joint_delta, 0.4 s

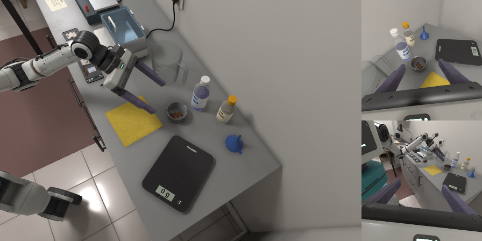R joints 49 34 -27 106 -67 86 -37, 392 -30 1106, -22 88 -42, 98 20 -10, 128. L joints -11 44 42 114 60 -74 172, 471 526 982, 78 0 -62, 0 -100 1, 104. Torso joints 369. Camera 600 127 1636, -4 46 -89, 97 25 8

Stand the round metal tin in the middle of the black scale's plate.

R499500500500500500499500 L657410438471325386501500
